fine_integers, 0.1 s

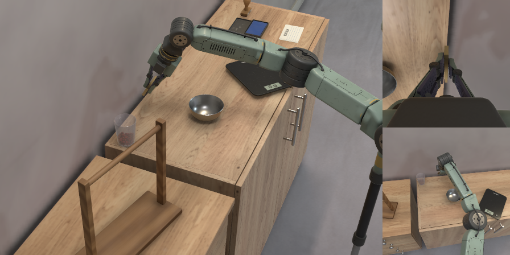R 678 -638 116, 26 -36 -90, 61 -66 44, 8. Camera 1372 896 1281, -38 -68 -62, -88 47 2
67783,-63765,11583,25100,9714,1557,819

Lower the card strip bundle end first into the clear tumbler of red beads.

69154,-62344,14412,25651,8654,3434,563
